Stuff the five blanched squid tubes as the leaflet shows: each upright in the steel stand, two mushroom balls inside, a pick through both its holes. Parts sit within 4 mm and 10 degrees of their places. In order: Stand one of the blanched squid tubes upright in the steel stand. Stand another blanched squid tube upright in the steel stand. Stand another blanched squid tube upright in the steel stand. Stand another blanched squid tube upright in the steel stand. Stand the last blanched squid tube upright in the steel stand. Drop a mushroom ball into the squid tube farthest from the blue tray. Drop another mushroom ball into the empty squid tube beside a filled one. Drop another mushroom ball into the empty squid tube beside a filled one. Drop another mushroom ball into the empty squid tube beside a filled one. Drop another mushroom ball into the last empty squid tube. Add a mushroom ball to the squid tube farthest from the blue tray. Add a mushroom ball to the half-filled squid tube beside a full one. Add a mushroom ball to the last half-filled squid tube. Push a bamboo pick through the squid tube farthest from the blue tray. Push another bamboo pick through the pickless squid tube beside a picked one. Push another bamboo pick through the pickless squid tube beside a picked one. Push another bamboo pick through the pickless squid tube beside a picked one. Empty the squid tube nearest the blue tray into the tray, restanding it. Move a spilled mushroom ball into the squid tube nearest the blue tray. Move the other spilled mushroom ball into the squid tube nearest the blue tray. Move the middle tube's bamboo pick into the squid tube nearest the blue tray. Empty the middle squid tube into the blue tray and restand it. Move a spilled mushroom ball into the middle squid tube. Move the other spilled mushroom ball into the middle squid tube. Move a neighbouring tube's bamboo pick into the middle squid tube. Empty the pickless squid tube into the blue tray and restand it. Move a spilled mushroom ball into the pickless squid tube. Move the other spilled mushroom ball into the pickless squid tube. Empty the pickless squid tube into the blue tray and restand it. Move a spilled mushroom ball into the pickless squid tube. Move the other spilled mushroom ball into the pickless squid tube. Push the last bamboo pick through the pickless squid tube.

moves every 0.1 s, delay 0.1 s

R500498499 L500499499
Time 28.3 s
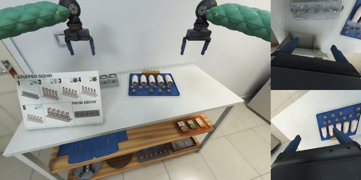C539 R584571417500600500400500500110e661534317 L426569412500600500600500500110e341532318

R500495498 L500496499
R500489498e494493507 L500489499e506493506
R500480498e494486507 L500480498e506486506
R499475498e494482507 L500475498e506483507
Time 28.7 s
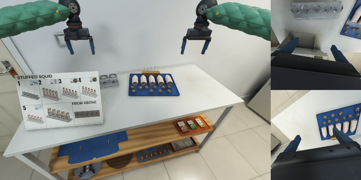C539 R584570417500600500400500500110e661535317 L426568412500600500600500500110e342532318

R499476498e494482508 L500476498e506483507
R500479499e494482508 L500479499e506482507
R500486500e495484507 L500486499e505484506
L500493499
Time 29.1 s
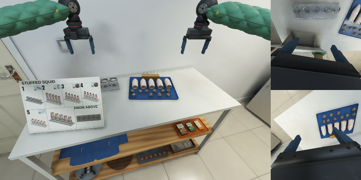C539 R584569417500600500400500500110e661534317 L426568412500600500600500500110e342531319

R500498499
hold
hold
hold
